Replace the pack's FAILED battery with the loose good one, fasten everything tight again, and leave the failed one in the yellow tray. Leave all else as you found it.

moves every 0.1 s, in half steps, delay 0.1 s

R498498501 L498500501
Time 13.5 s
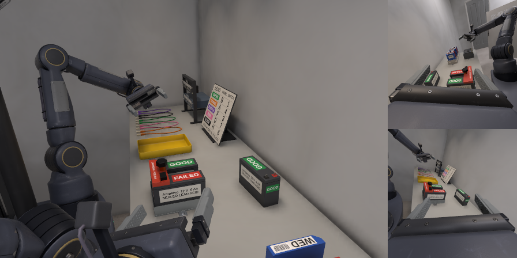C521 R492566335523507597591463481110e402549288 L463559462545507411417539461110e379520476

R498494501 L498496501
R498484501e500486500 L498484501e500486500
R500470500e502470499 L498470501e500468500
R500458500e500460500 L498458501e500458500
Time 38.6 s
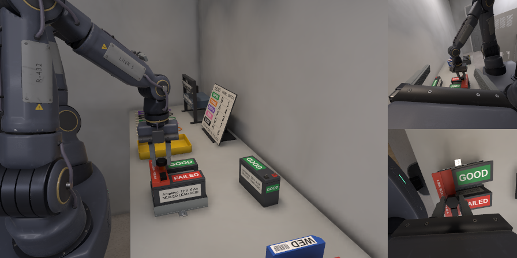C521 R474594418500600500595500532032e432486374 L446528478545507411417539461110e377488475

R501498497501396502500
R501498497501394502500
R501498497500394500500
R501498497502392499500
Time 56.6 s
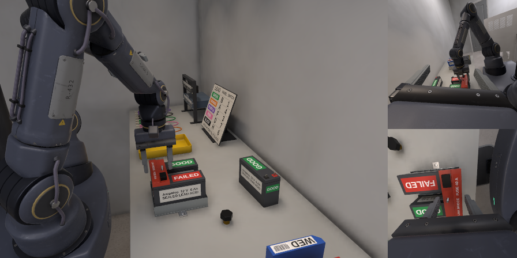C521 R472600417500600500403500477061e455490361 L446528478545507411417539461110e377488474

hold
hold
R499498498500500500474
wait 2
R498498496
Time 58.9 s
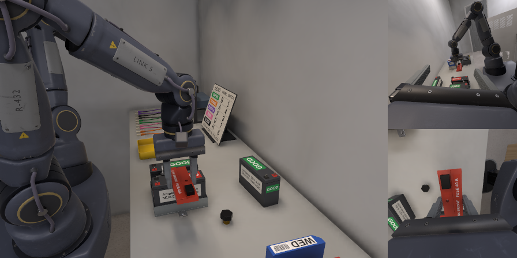C521 R493593379500600501403500476048e448489336 L446528477545507411417539461110e377488474

R512590476e556512541
R503596489e565518549
R499592498
R497574499
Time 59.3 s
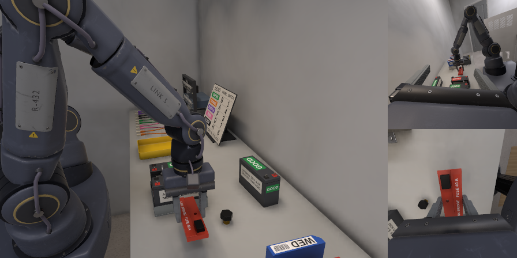C521 R496613374500600500403500476048e461492345 L446528477545507411417539461110e377488474

R497552499
R499524498
hold
hold
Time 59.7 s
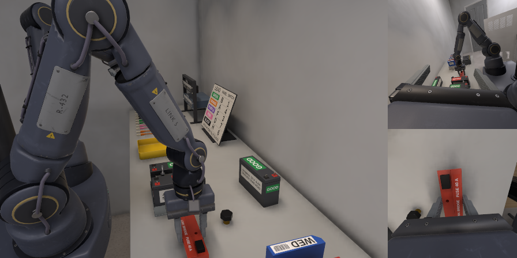C521 R496623374500600500403500476048e467495349 L446528477545507411417539461110e377488474

R497498499
R497500499
R500508500
R500516500
R499514498
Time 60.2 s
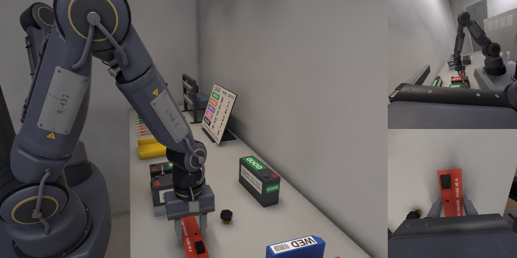C521 R496624375500600500403500476048e469496350 L446528477545507411417539461110e377488474

R499508498500500500516
hold
hold
hold
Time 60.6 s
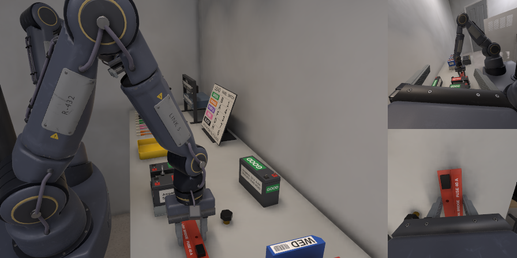C521 R496625375500600500403500476055e470497351 L446528477545507411417539461110e377488474

hold
hold
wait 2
R497470499502504499500
R497442499502512499500
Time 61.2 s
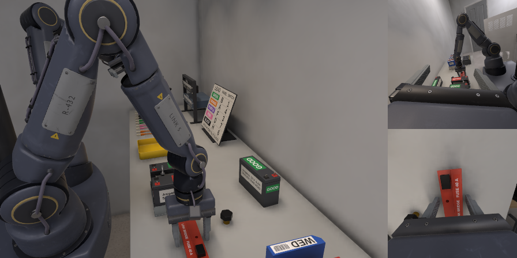C521 R496625375500600500403500477064e468496349 L446528477545507411417539461110e377488474

R497434499504524500500
R499438503507532501500
R498446505507536501500
R498452508507538501500
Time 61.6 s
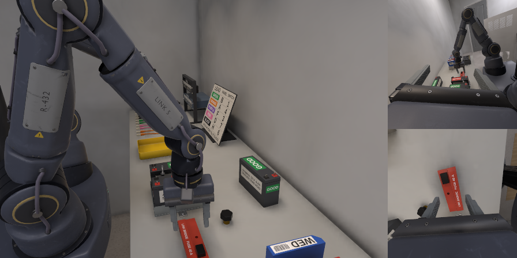C521 R496611375501600504400501496064e456491342 L446528477545507411417539461110e377488474

R497456511507536501500
R496458514508536498500
R493462517508536498500
R493464522508538498500
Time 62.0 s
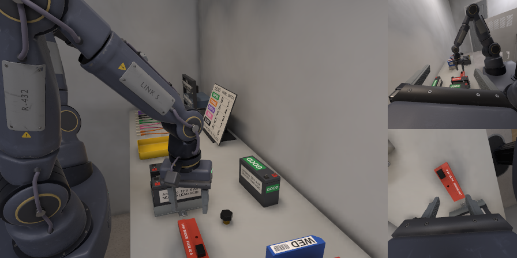C521 R495602378503600509403501524064e448488338 L446528477545507411417539461110e377488475

R493470526506538499500
R492476532506536499503
R491482534507536496500
R490486537506538494500
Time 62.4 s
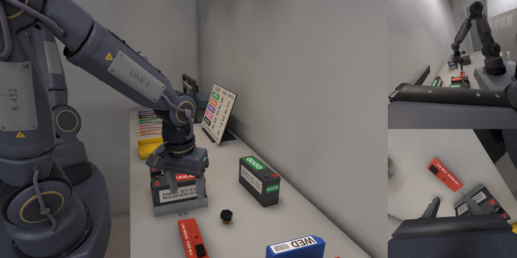C521 R494595385509599513415500553064e445488336 L446528477545507411417539461110e377488475

R490490537506538494500
R490494537507538496500
R491498539506538494500
R491500539506536494500
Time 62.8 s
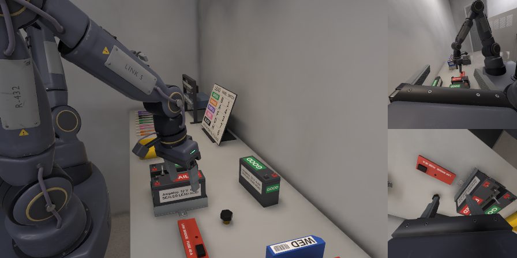C521 R492594393515598514432500573067e444487339 L446528477545507411417539461110e377488474

R489500540506536494500
R488500541503538494500
R488502545503538494500
R489506547505536493500
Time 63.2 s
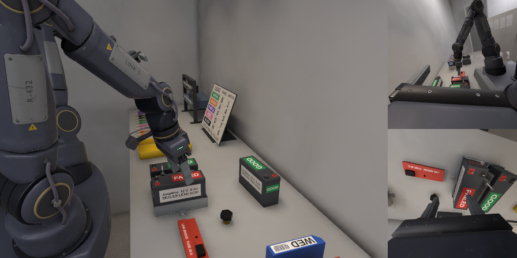C521 R490594402524597511455501589067e444486348 L446528477545507411417539461110e377488474

R489514540503532494500
R492520532502526495500
R495512516503514496500
R497504504
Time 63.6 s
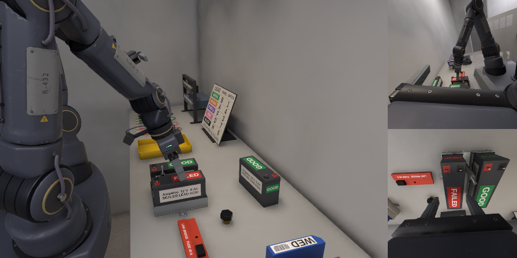C521 R489598411530595507475501597067e444486359 L446528478545507411417539461110e377488474

hold
hold
R498528496501500502496
R498554496
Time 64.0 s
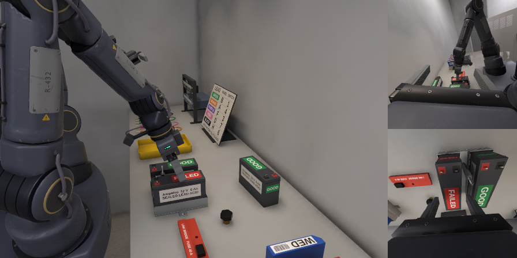C521 R488600411530595508475500597067e445486361 L446528477545507411417539461110e377488474

R498556496
R498546496
R496524497500502500500
R499506498
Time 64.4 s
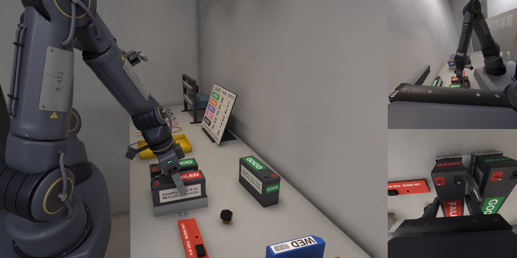C521 R488610411529595507476500597063e447489371 L446528478545507411417539461110e377488474

hold
R499500498500498500474
hold
hold
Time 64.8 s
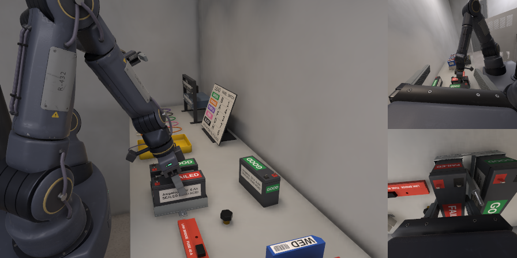C521 R488610411529595507476500597051e447489371 L446528478545507411417539461110e377488474

hold
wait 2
R499474498 L484494513500490500500
R499446498 L469492528500478500500
R498410501 L461490534500470500500
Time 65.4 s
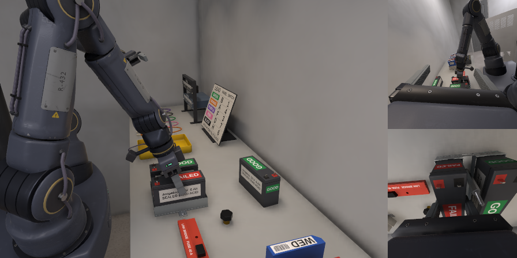C521 R488608410529596507476500597051e446488366 L444528480550507413419539456110e375488472

R495380498 L463492538500466500500
R497370499 L467492540500464500500
R499378503503496496500 L470494537500466500500
R499384514503494496500 L472494537500466500500
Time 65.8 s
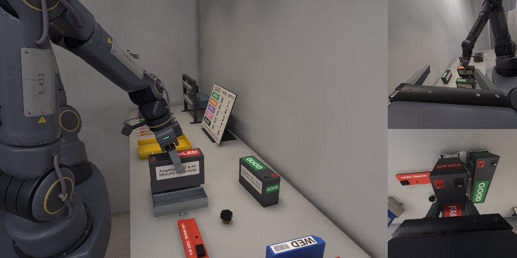C521 R488586410528596506475501597051e440485347 L437526489570507429433539437110e372486464

R494388528 L472494537502466499500
R487402552502496499500 L472494537502466499500
R481420576502494499500 L471494538500464500500
R476450595503492496500 L469496539500464500500
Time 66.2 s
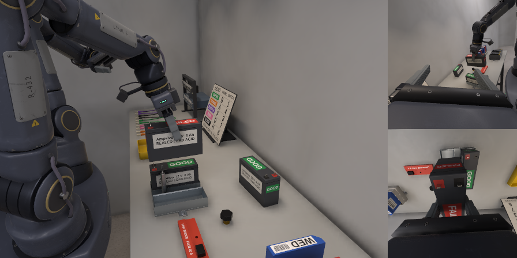C521 R486566418528596508472501596051e439485347 L431525497586507450452540422110e371485457

R473472603503494496500e498500581 L466494538500466500500
R471484604502494499500 L463494542500466500500
R471488604502494499500 L462492543500466500500
R469488605502492499500 L463492540500472500500
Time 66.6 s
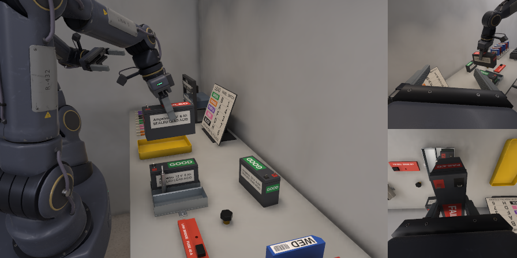C521 R481562440528596509467500595051e439486366 L424524507596507474474539412110e371485451

R471486604501492497500 L467492531500478500500
R471486604504494498500 L482496517500488500500
R471486599504494498500
R472486601502492499500 L498498496
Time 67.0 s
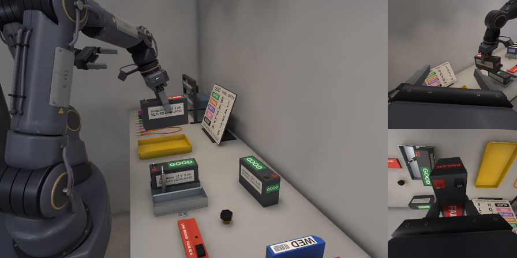C521 R474563466528595511462501593051e439491385 L419523513599507487486539409110e371485451

R473486603502492499500
R472486605502494499500
R472484601504494498500
R472486601504494498500
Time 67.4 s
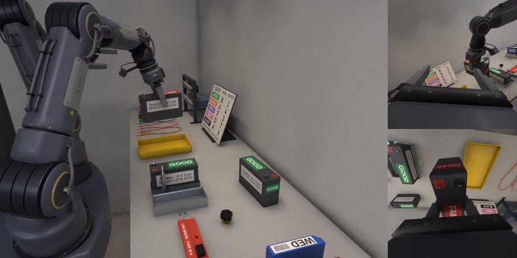C521 R469563486527596511458501591051e438503405 L419523513599507487486539409110e371485451

R476492595504494498500
R479516584504494498500
R482542573504494498500
R485566549504496498500
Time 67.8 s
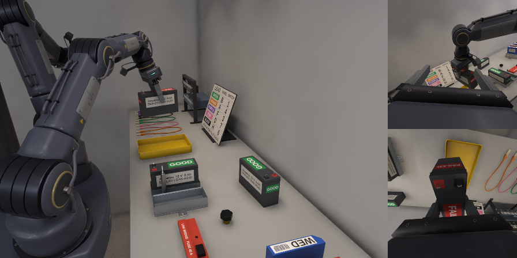C521 R463570509527595513453501588051e436523424 L419523513599507487486539409110e371485450

R493580524504496498500
R497582506502496499500
R499580498502496499500
R500562496
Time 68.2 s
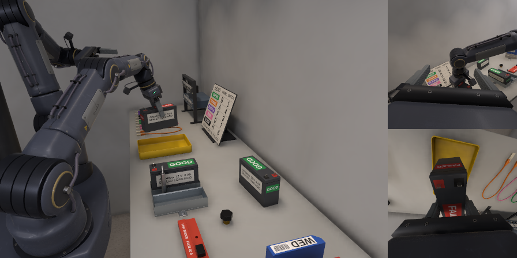C521 R462590513527595514451501587051e436528427 L419523513599507487486539409110e371485450

R500540496
R499512498
R498494496
hold
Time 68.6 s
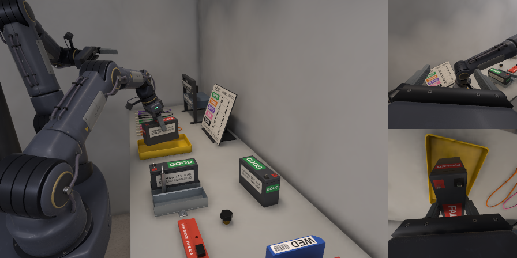C521 R463600513527595515450501587051e436530427 L419523513599507487486539409110e371485450

hold
hold
hold
R497484495
hold
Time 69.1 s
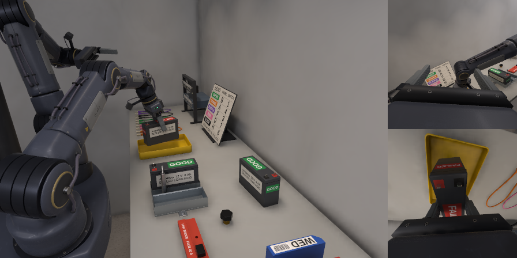C521 R463600513527595515450500587051e436529427 L419523513599507487486539409110e371485450

R497484495
hold
hold
hold
R498508496
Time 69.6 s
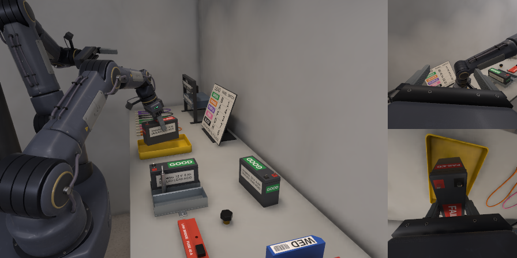C521 R463599513527595515450500587051e436529427 L419523513599507487486539409110e371485450

R498526496
R497532495
R498516496
R497508495
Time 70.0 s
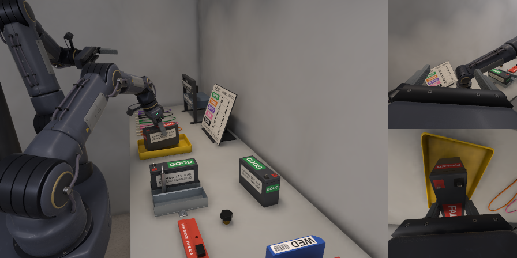C521 R463607513527595515450500587051e436532428 L419523513599507487486539409110e371485450

R497504495
R497498495
R498504496500498500516
R499500498
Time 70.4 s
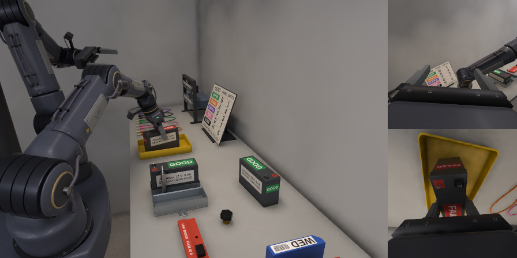C521 R463610513526595515450500586051e437533429 L419523513599507487486539409110e371485450

hold
hold
hold
hold
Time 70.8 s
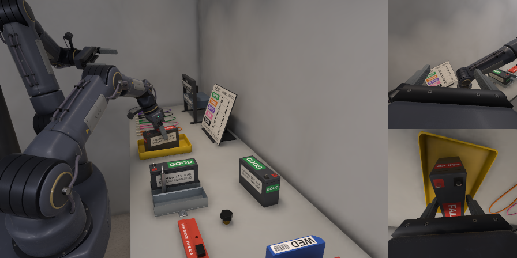C521 R463610513527595515450500586067e437533429 L419523513599507487486539409110e371485451

hold
hold
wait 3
R498500496
hold
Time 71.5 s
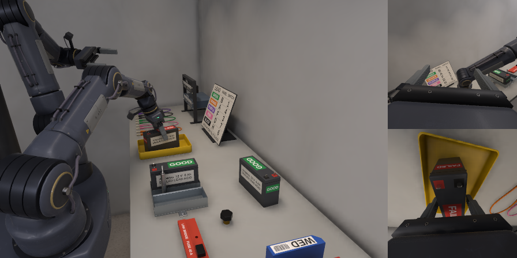C521 R463610513527595515450500586067e437533429 L419523513599507487486539409110e371485451

hold
hold
R501466497
R502434495
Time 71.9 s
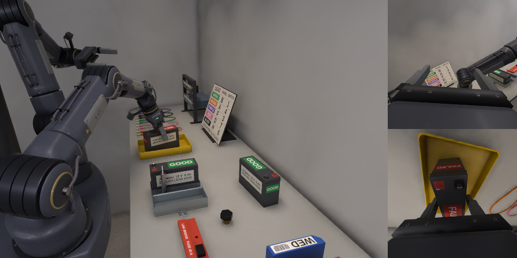C521 R463608513527595515450501586067e437532428 L419523513599507487486539409110e371485451

R515422481500494500500
R532430463500484500500
R554450444500478500500
R565474431500474500500
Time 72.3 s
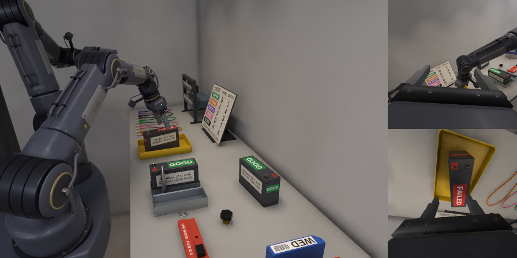C521 R470594506525595518441500581067e441519420 L419523513599507487486539409110e371485451

R570490427500470500500
R572496426500468500500
R573498425500466500500
R568498428500466500503
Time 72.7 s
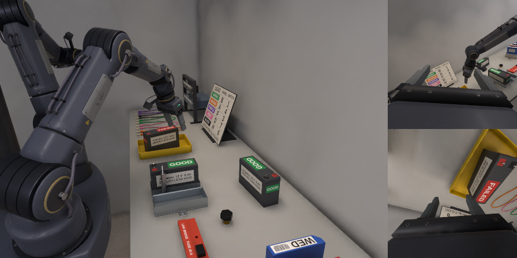C521 R486593490520595524423500564067e454509405 L419523513599507487485539409110e371485451

R568498428500466500500
R566498429500464500504
R566498429500464500500
R566498429500464500500
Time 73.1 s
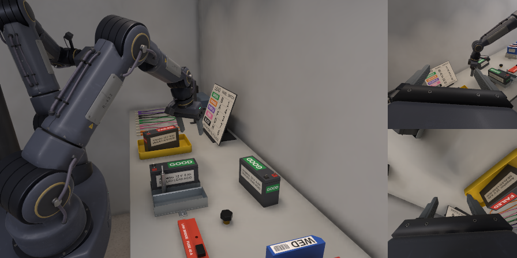C521 R500593475513595528409500542071e467506390 L419523513599507487485539409110e372485451

R566500429498464501500
R564500430498464501503
R566498429500464500500
R568496428502464499500
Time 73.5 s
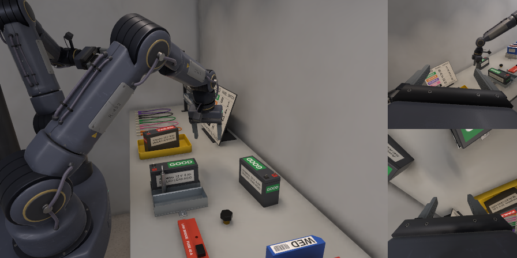C521 R515593460505595530401500516074e479508377 L419523513599507487485539409110e372485451

R569498425499464498500
R571500424499464498500
R569500425500466500500
R571500424500468500500
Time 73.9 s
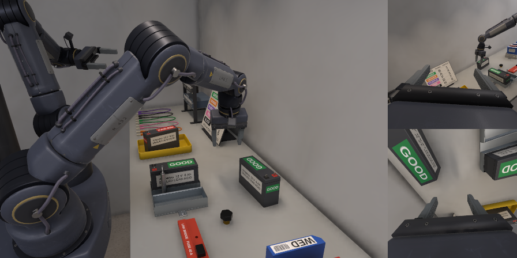C521 R531593444497595531401500489074e488514365 L419523513599507487485539409110e372485451

R571500424500470500500
R567504426500472500500
R554516440500480500500
R542524455500486500500
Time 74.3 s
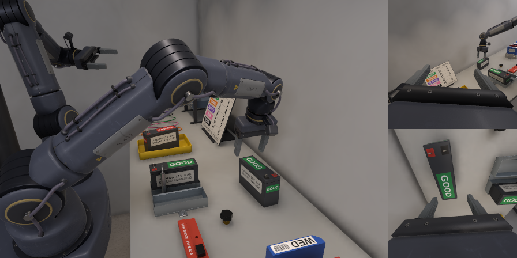C521 R545595428491595530405500470074e494522359 L419523513599507487486539409110e372485451

R521516475500492500500
hold
hold
R498498501
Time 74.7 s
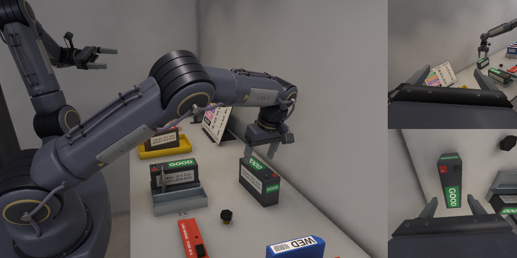C521 R548597425489595529406500466074e496524359 L419523513599507487486539409110e372485451

R500502500499500498495
R499520498
R497538499500500500490
R497548499
